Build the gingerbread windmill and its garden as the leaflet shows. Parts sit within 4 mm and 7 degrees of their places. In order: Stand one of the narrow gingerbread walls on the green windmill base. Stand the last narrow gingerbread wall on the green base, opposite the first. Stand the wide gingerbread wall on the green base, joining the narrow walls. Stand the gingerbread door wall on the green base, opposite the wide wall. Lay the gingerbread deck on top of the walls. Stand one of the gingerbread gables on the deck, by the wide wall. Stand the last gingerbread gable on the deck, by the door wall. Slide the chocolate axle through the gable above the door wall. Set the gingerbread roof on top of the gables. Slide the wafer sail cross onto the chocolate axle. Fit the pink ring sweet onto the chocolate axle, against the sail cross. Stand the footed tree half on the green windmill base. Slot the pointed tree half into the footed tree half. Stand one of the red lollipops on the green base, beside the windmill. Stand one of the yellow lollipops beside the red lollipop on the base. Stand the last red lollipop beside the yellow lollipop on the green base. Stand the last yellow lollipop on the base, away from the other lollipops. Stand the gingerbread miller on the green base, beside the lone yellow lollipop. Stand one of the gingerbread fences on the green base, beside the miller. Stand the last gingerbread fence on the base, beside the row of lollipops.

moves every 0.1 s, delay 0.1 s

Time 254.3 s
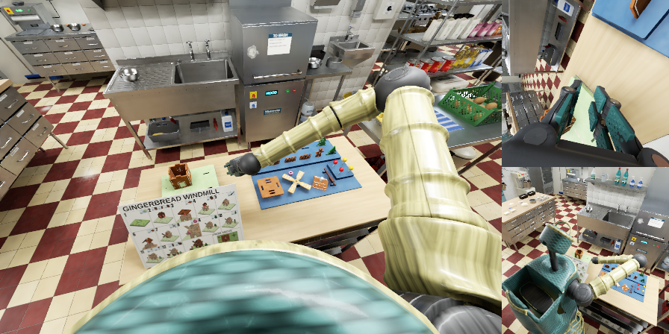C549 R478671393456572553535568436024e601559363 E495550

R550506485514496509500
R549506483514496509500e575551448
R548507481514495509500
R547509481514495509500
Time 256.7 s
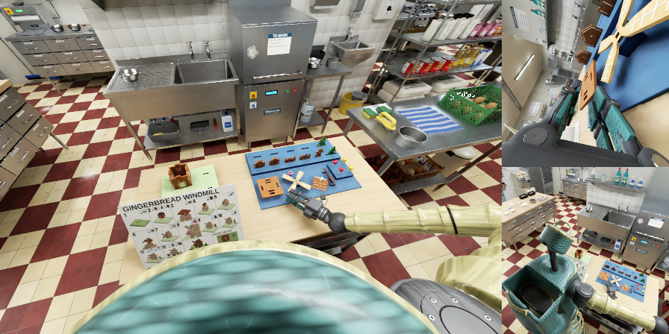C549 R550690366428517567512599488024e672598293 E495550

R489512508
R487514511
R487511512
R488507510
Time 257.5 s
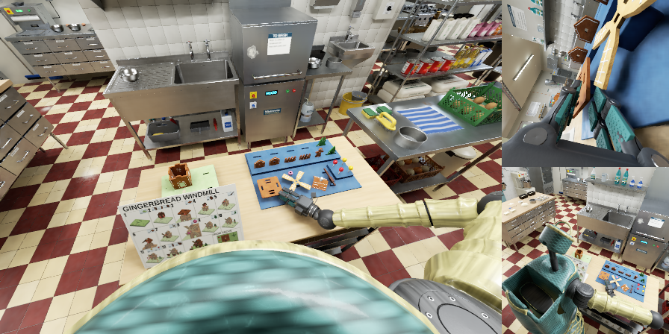C549 R542696373428517567512599488024e665605303 E495550

R500499499500500500476
hold
hold
hold
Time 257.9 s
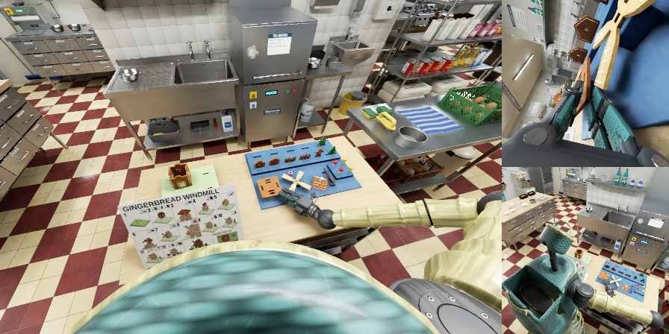C549 R542696373428517567512599488008e665605303 E495550

hold
hold
R497500497499506500500
R494500493499512500500
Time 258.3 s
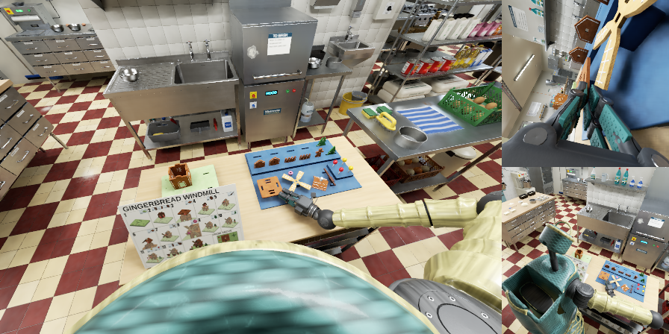C549 R542696373428516567511599488007e665605303 E495550

R494501492499513499500
R495501493499511499500
R497501497499507499500
R498501499
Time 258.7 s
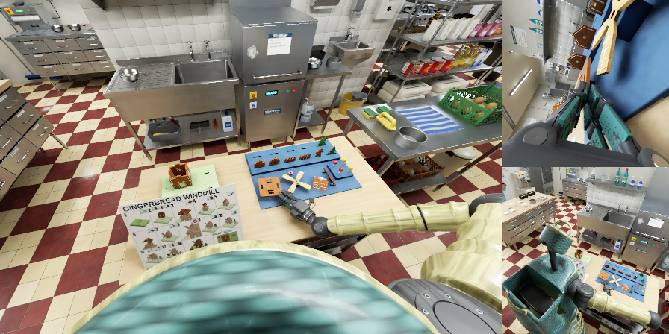C549 R541696370441516579508599486007e664610303 E495550

hold
hold
R500501500499500499517
hold
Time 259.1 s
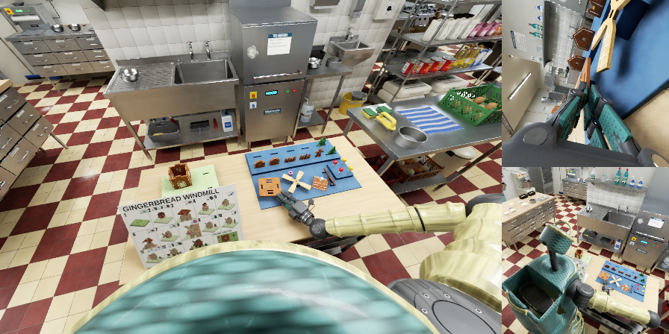C549 R540696370442516580508599486007e663610304 E495550

hold
R500500500500500499500
R503499496
R508497488
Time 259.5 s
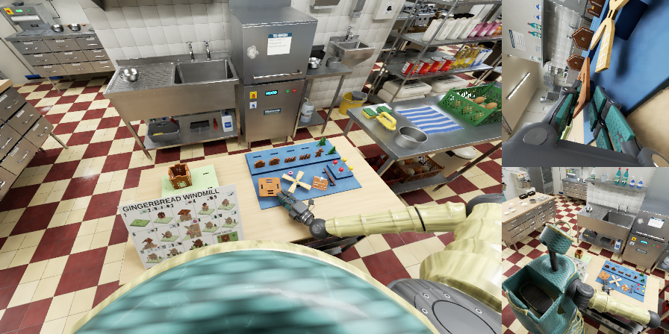C549 R540696369443517580509599486024e663610304 E495550

R512495484500498500500
R512495484500496500500e512490482
R511494489500494500500e512489482
R510491495500490500500
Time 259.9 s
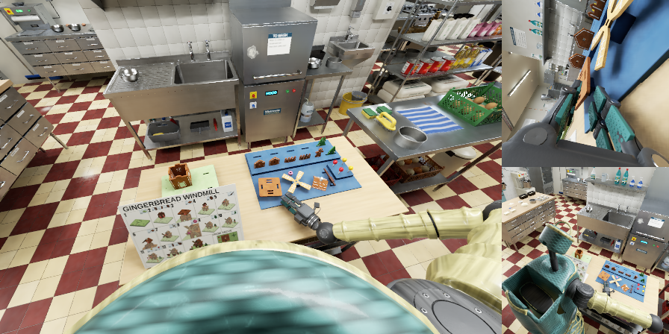C549 R545695363440517578510599486024e667607298 E495550

R507490499500489500500
R504491502500492500500
R502493503500495500500
R500495502500496500500
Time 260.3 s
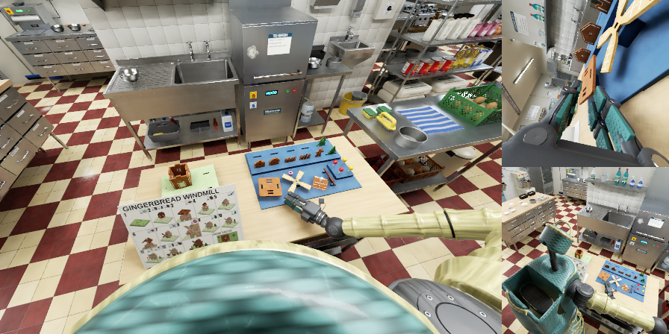C549 R548690363430517569511599487024e671601293 E495550

R499497501
hold
hold
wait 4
R494506504
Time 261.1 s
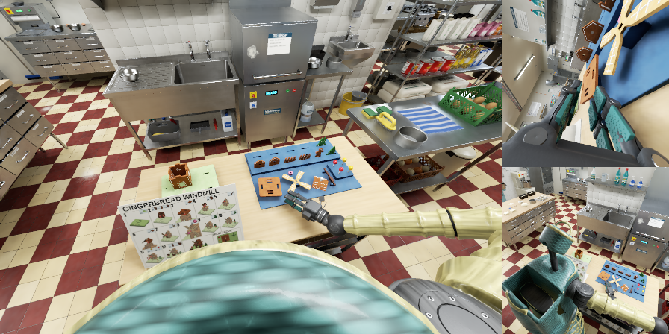C549 R548689363428517567511599487024e672599292 E495550

R489512509
R486514512501501500500
R485512512
R486508510
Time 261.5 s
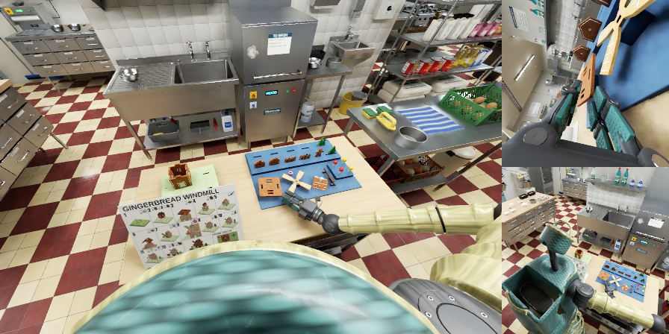C549 R544693367428516568511599488024e668603298 E495550

R490504509
R494502505
hold
hold
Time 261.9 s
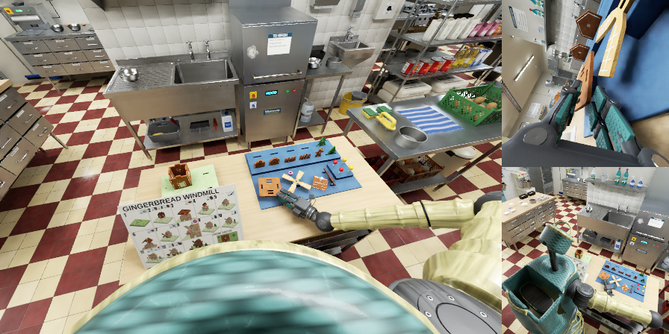C549 R540696371429516568511599488024e665606303 E495550

R500499499500500500476
hold
hold
hold
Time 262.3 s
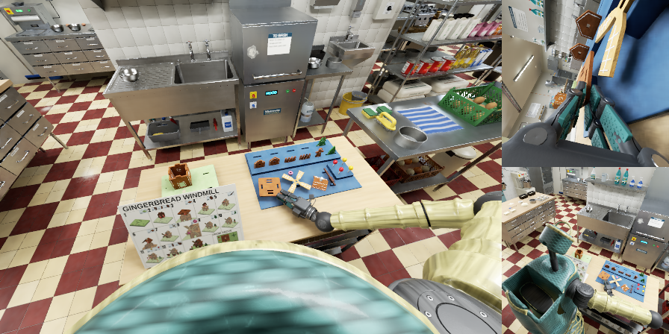C549 R540696370429516568511599488008e665606303 E495550

R500501500
R500495499502500502500e501503496
R500489499505500505500
R501486499506500507500
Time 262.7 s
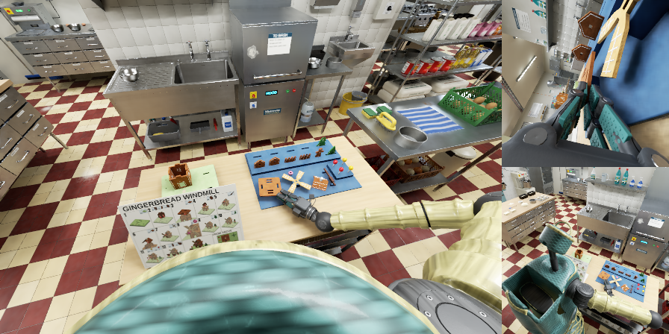C549 R540695370428513568509599491007e665607302 E495550

R500485500507500507500
R500491500
R499497500502500502500
hold
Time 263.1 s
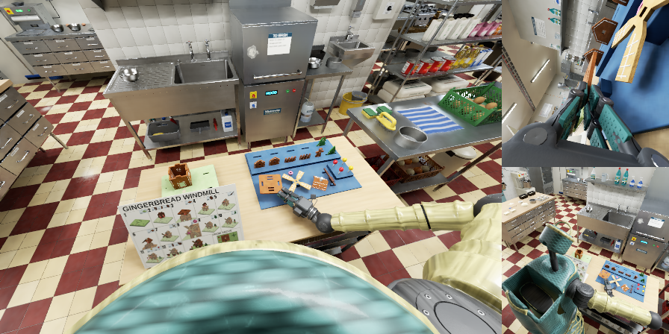C549 R540689370428502569501600498007e665607302 E495550

hold
R485495502500499500500
R470489504500497500500
R458486508500496500500e486508519
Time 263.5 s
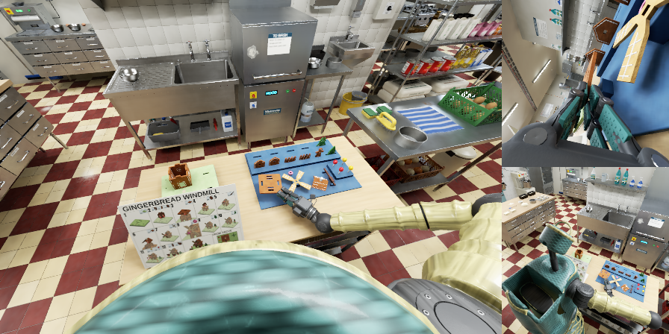C549 R538689371427500569500600499007e664608304 E495550

R452485511500496500500e482510523
R450486512500496500500e478510528
R451487513500496500500e476508530
R451488514500496500500e474508531
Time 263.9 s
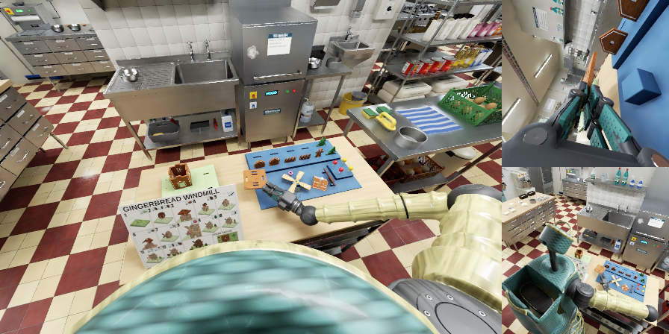C549 R518683375423501564500600499007e656612314 E495550

R450488514500495500500e472507531
R450489513500495500500e470507530
R450489513499496499500e469506529
R450489512500496499500
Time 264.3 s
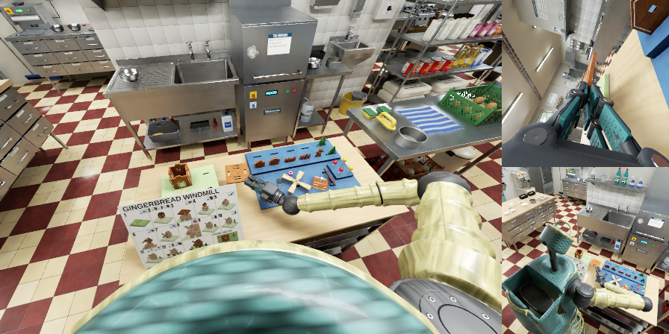C549 R496678381419501558500600499007e643616328 E495550

R450489511500496500500
R450490510500496500500
R449490509500495500500e463505525
R449490507500495500500
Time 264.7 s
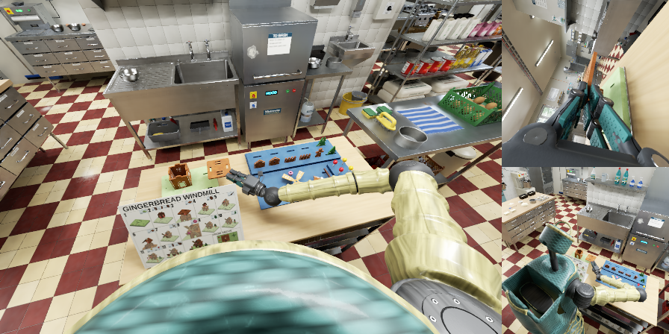C549 R474673387415501553501600498007e627617341 E495550

R449491505500496500500
R449493503500497500500
R449495501500497500500e458505519
R450497498e458507516
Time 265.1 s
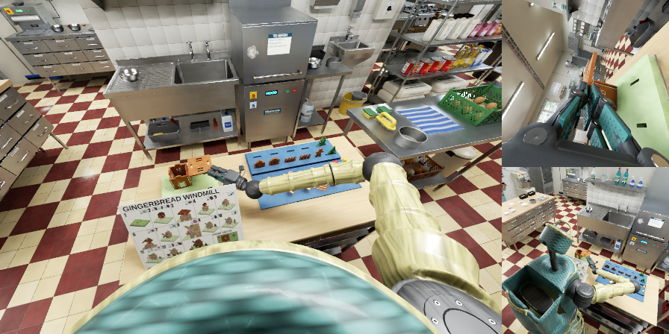C549 R451670389412501547500600499007e609619351 E495550

R453501495499499500500e458507514
R461504494e464507510
R471506495e472508506
R481507496e481507503
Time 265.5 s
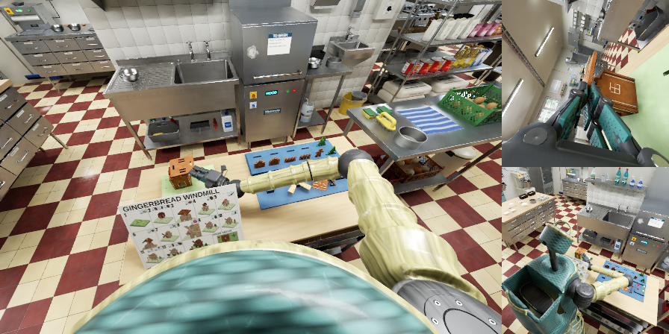C549 R431670388411502545501600498007e592622357 E495550

R489506497e489506501
R495503498e495503500
Re499501500
hold
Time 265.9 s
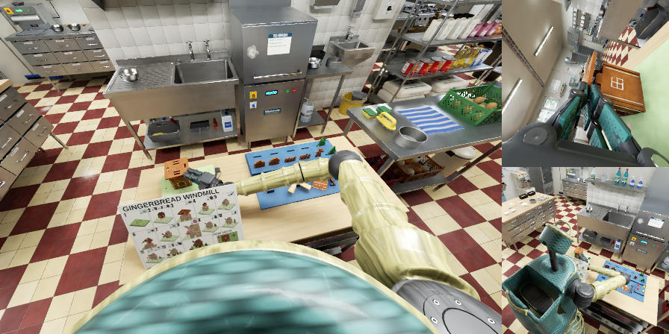C549 R425672387411502545501600498007e586624358 E495550

hold
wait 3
R500502501
R500505502501500500500
R500506501
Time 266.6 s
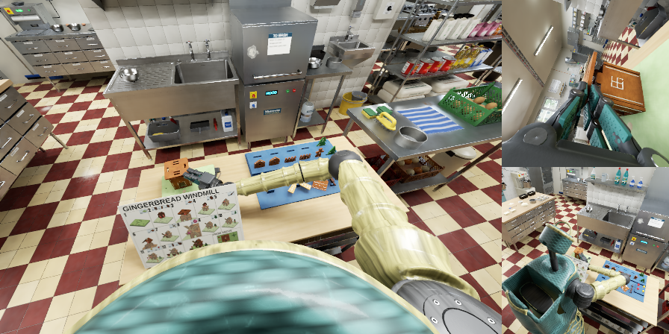C549 R425673387411502545501600497007e586624358 E495550

R500506500
R500507500
R500508500
R500508500
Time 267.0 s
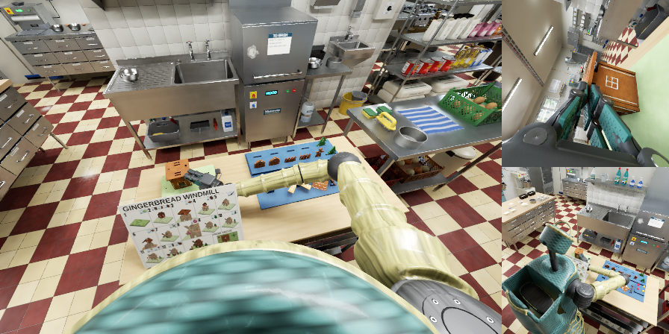C549 R425676387411501545501600498007e585626357 E495550

R500506500
hold
hold
R500502500
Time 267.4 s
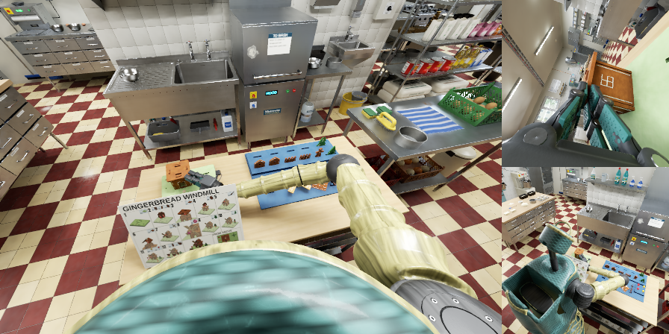C549 R425678387411501545500600499007e585628357 E495550

hold
hold
R500502500499500500514
R500502500499500500511
hold
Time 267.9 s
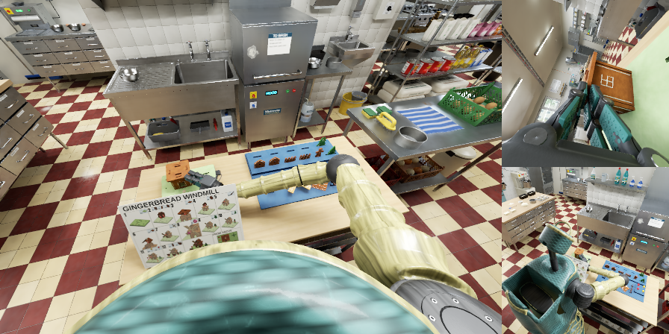C549 R425678387411501545500600498013e585628357 E495550

hold
R505499497
R515499492
R520499495499501499500e520496496
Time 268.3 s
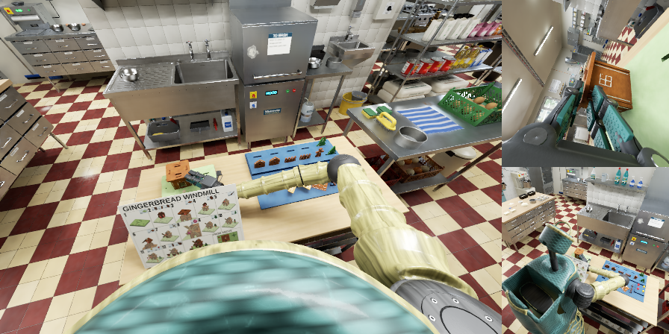C549 R427678387411501545500600498018e586628357 E495550

R520498504497502497500e518490499
R519496516493503494508e514478505
R521495530490505491500e512463511
R523494537488506490500e507450516
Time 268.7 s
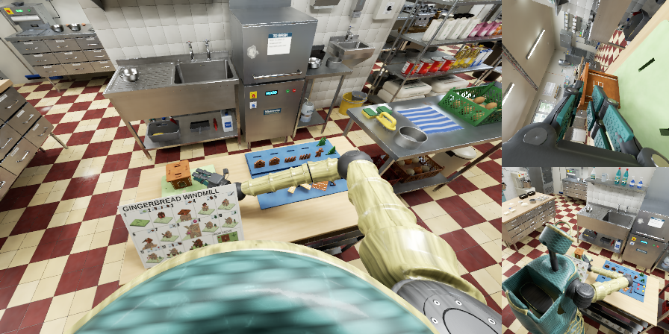C549 R436677391413511549506599490024e593623357 E495550

R525492539487507490500e504443517
R526492539487507489500
R526492539487507489500
R527491538486507489500
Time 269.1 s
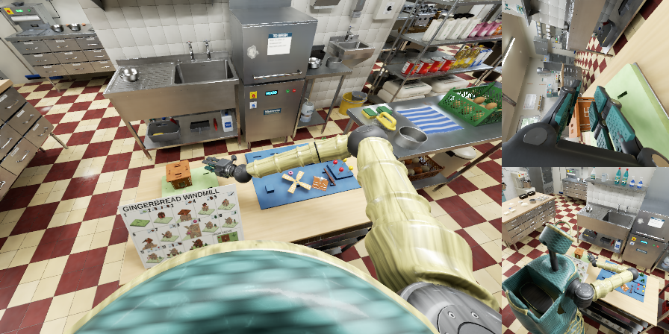C549 R447674408422533553519594470026e595600363 E495550

R529491537486507488500
R531491536487508488500
R533491533487508488500
R535490529486507488500
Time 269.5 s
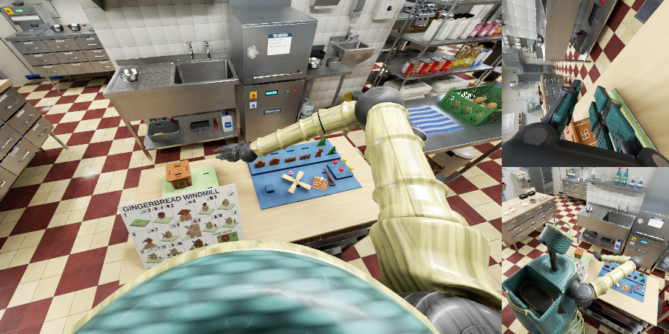C549 R460671423434555552528582450026e591570367 E495550

R538490527486507488500
R541491522487507488500
R544492517487507488500
R547494509486508488500
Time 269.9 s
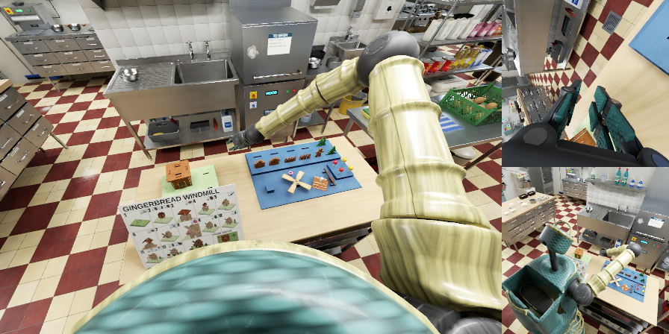C549 R478667434449573545534565432026e578539366 E495550

R548495503486508488500
R548497496487507487500
R547501490487507487500
R547504486486508488500
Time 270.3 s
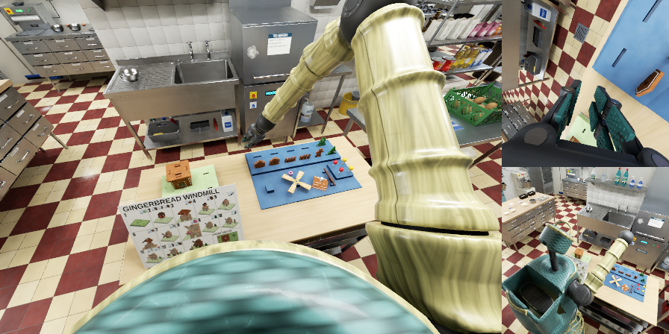C549 R499665434466588533534544417026e557516360 E495550

R546507483486508488500
R545511483486507487500
R544516484486507487500
R540518489487507489500
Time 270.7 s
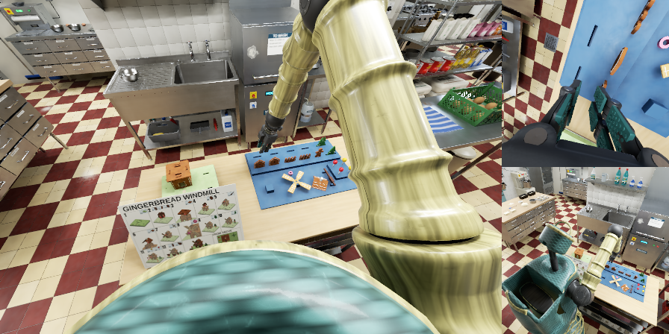C549 R519669427484597517529521407026e535510355 E495550

R534519495489506490500
R527517499491504492500
R517514501494503494500
R509509502496502496500
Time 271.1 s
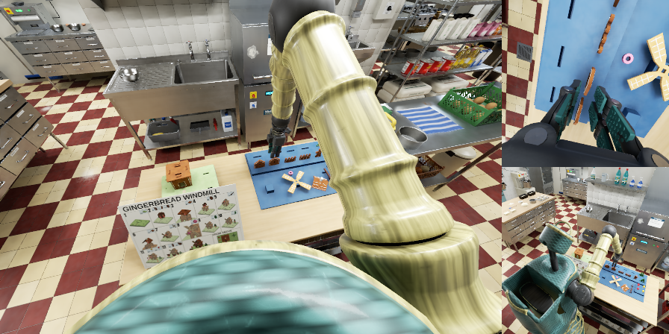C549 R532676426496600503523504403026e522518356 E495550

R504504500498500497500
hold
hold
hold
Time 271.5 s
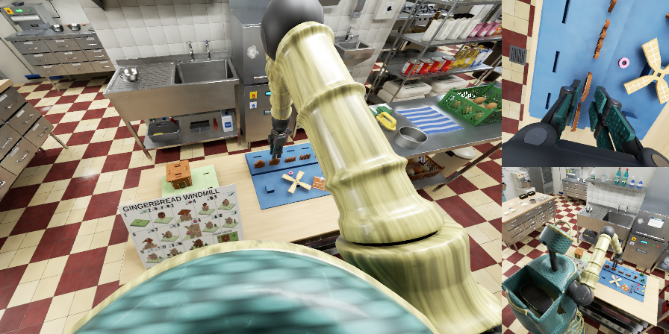C549 R534677426499600500522501403026e518522357 E495550

hold
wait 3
R500508500
R500516499
R500520499500501500500
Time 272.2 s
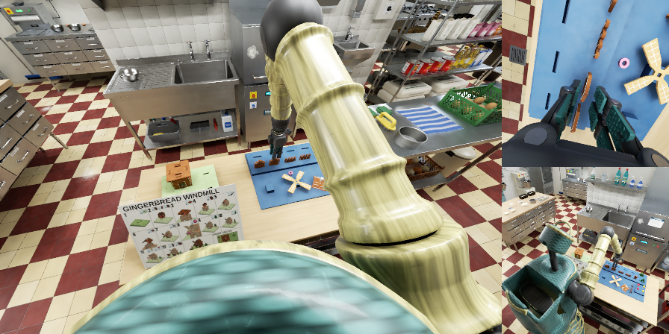C549 R534679426500600501522501403026e518523357 E495550

R500518500
R500515499
R500511499
R500506500
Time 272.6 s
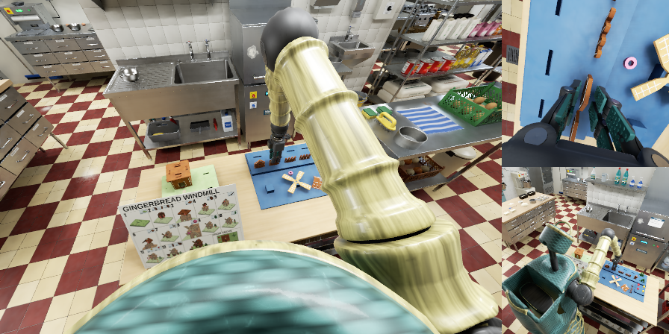C549 R534687426500600500521500402026e519529360 E495550

hold
hold
R500499499500500500474
hold
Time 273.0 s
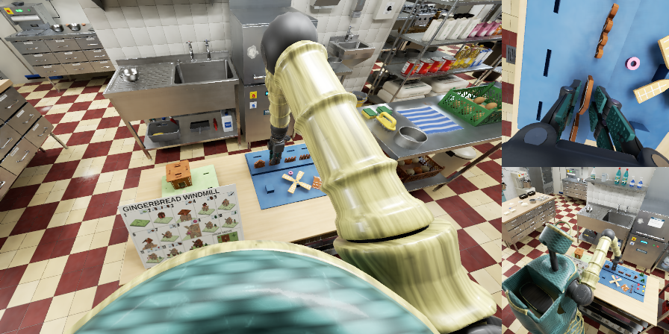C549 R534689426500600500521500402026e519531360 E495550

R500500500
hold
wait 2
R500499500
R500493500
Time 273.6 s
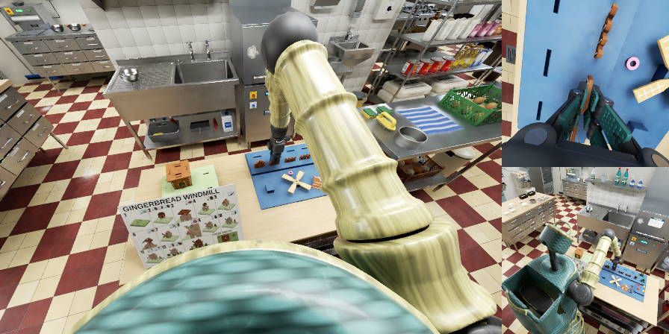C549 R534688426500600500521500402006e519531360 E495550

R500486500
R500482499
R500483499
R500490500
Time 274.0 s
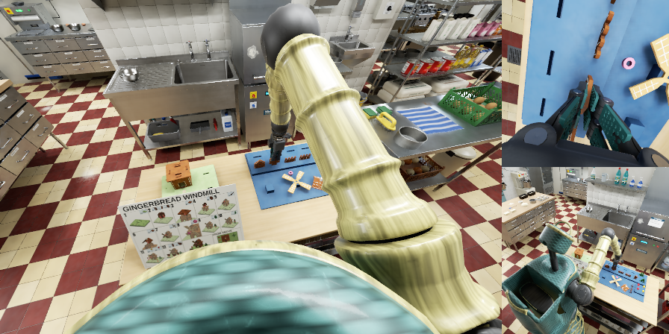C549 R534683426500600501522501402006e519527359 E495550

hold
hold
hold
R499488499
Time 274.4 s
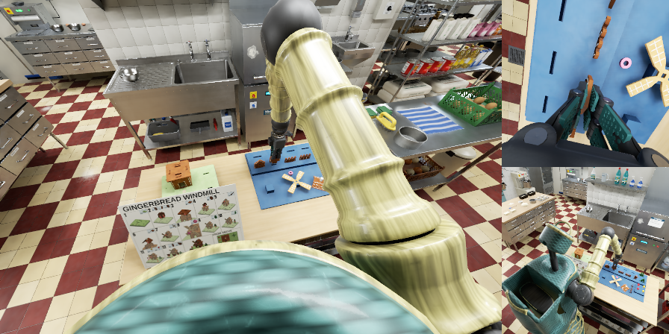C549 R534681426500600500522500402006e519525358 E495550

R499476499
R499465500
R500460500
R500461500
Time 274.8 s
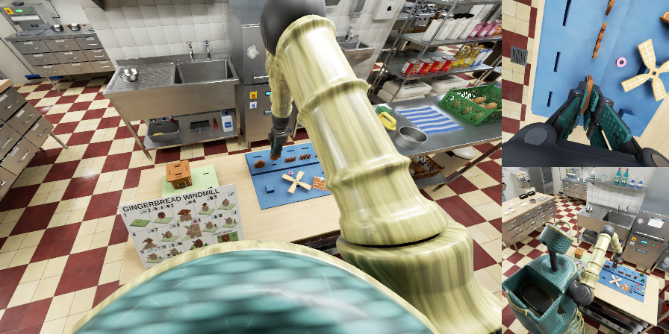C549 R534672426499600501522501402006e518518355 E495550

R500467500
R500476500
R500484500
R500493500
